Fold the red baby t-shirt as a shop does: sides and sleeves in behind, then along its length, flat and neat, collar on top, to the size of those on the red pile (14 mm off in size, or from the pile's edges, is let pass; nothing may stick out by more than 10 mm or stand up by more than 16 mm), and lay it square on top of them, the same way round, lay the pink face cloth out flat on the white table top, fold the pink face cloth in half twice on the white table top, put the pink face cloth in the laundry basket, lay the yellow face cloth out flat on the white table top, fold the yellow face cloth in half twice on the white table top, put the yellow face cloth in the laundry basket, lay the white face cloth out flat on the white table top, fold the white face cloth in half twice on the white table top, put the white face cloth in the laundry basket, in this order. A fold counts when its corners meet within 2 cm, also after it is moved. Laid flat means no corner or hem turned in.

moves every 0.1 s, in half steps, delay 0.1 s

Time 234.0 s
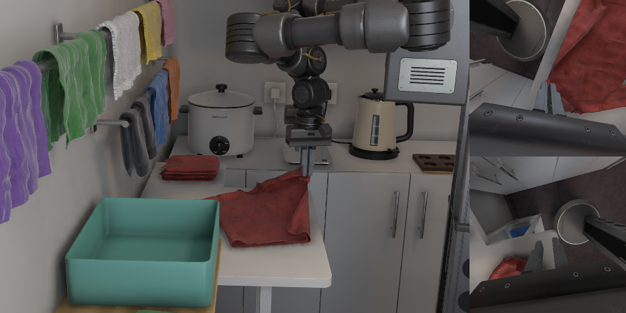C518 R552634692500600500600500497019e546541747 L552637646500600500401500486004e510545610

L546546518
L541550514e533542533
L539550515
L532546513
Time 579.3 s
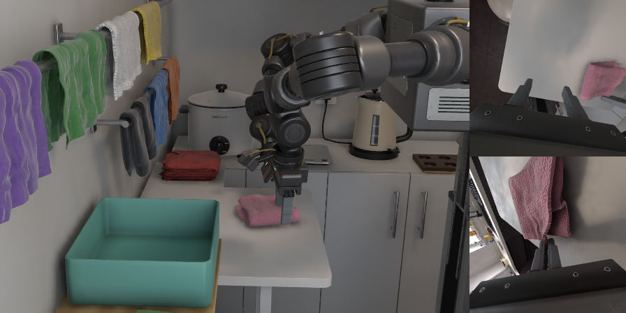C518 R537655644523571433477571566003e538571741 L529636578498598521489479597060e538543508

R499504504500500500500
hold
hold
hold
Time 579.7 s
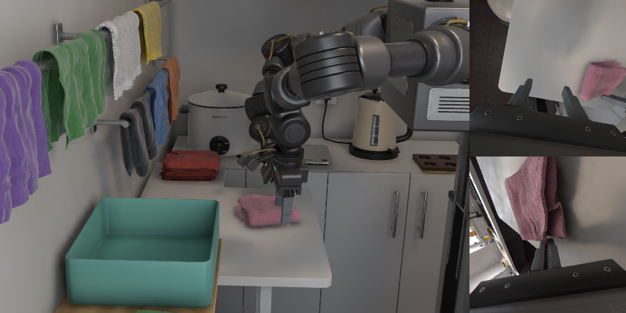C518 R537656645523571433477571567003e539572741 L529636578498598521489479597060e538543508

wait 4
R499494502
R497486505
R495482507
R495482507
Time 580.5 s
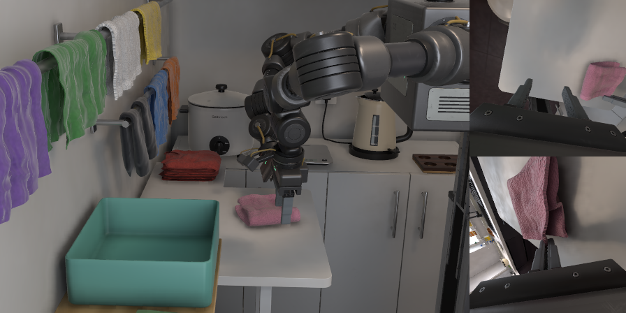C518 R537654646523571433477571567003e539571742 L529636578498598521489479597060e538543508

R494488505
R491494503
R488500504
R488500504
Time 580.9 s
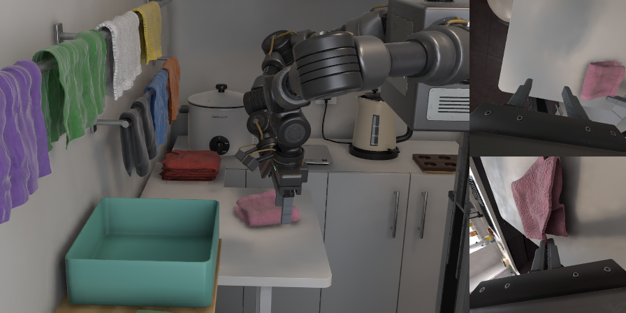C518 R535652647523571433477571567003e539569743 L529636578498598521489479597060e538543508

R487500505
R488500504
R488500504
R488500504
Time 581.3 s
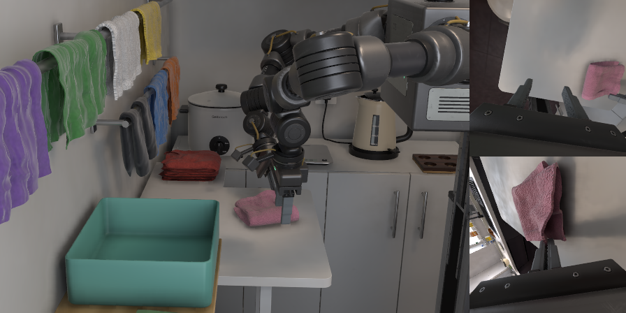C518 R533653647523571433477571567003e539569743 L529636578498598521489479597060e538543508

R488498504
R488500504
hold
R496500502
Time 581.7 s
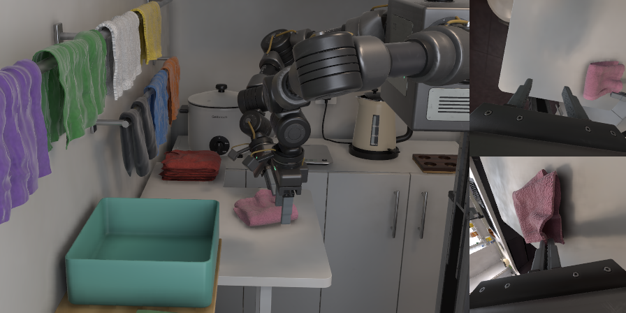C518 R530653648523571433477571567003e538568742 L529636578498598521489479597060e538543508

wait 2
R500504500
R499508502502500501500
R499510502e498498496
R499508502500500500507e496498495
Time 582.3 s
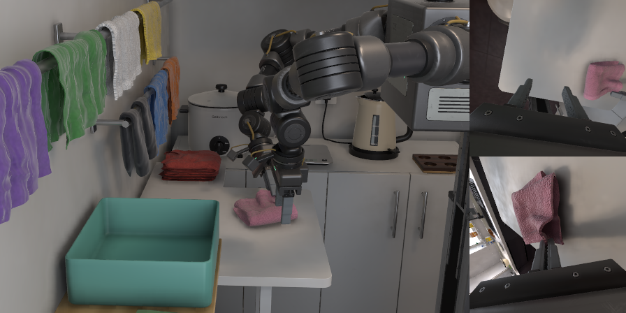C518 R530653648523571433477571567003e538568742 L529636578498598521489479597060e538543508

R501504498
R502498497500500500517
R503492495
R503492495500500500504
